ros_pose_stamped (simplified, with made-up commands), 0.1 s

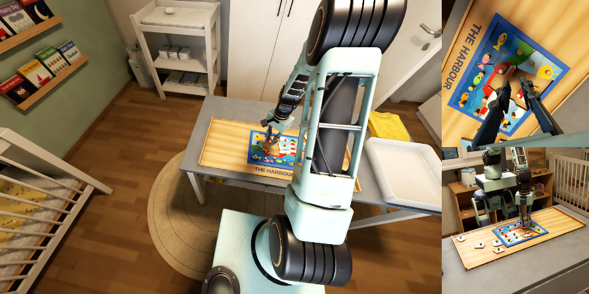R 509 -4 70, 0 0 -100, 64 77 0, 24. Base. Camera -11 149 727, 54 11 -83, 20 -98 0
pose: {position: {x: 0.5087, y: -0.0042, z: 0.0697}, orientation: {x: 0.341, y: 0.940, z: -0.002, w: 0.000}}
gripper: {position: 0.0238}
base: {forward: 0.0000, left: 0.0000, turn_left: 0.000}

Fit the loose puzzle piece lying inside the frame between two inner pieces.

pose: {position: {x: 0.5425, y: -0.0137, z: 0.0704}, orientation: {x: 0.310, y: 0.951, z: -0.002, w: 0.000}}
